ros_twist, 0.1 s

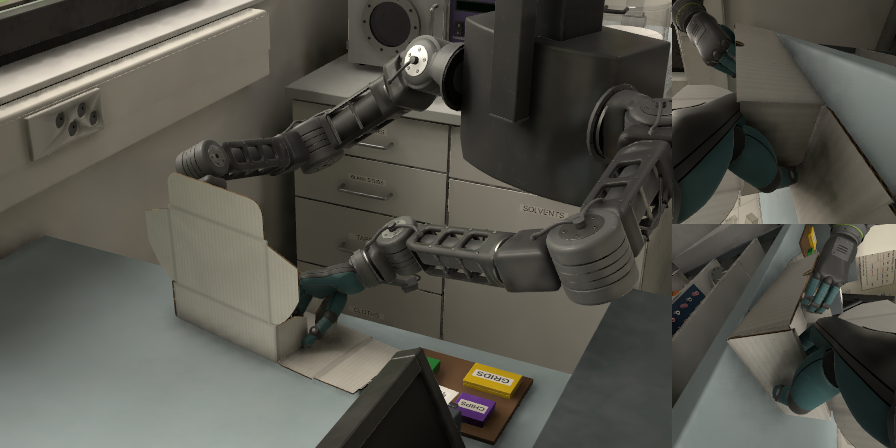R 561 -255 31, 57 12 -81, -20 98 0, 4, tips 15 38 123, 24 57 124, 6 58 123, -10 43 56. L 521 -39 19, 73 17 -66, -26 96 -3, 10, tips 14 -30 125, 19 -55 124, 4 -56 124, -13 -56 121. Base. Camera 1294 1048 859, -55 -71 -43, -79 62 -1

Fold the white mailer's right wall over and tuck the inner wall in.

right_twist: {linear: {x: 0.000, y: 0.000, z: 0.000}, angular: {x: 0.00, y: 0.00, z: 0.00}}
right_gripper: {position: 0.000}
right_thumb: {thumb_x: 0.000, thumb_y: 0.000, thumb_z: 0.000}
right_index: {index_x: 0.000, index_y: 0.000, index_z: 0.000}
right_middle: {middle_x: 0.000, middle_y: 0.000, middle_z: 0.000}
right_ring: {ring_x: 0.000, ring_y: 0.000, ring_z: 0.000}
left_twist: {linear: {x: -0.055, y: 0.002, z: 0.166}, angular: {x: 0.00, y: 0.00, z: 0.00}}
left_gripper: {position: 0.026}
left_thumb: {thumb_x: 0.002, thumb_y: 0.117, thumb_z: -0.012}
left_index: {index_x: 0.000, index_y: -0.121, index_z: -0.002}
left_middle: {middle_x: 0.000, middle_y: -0.132, middle_z: 0.001}
left_ring: {ring_x: -0.001, ring_y: -0.094, ring_z: 0.001}
cmd_vel: {linear: {x: 0.000, y: 0.000}, angular: {z: 0.00}}
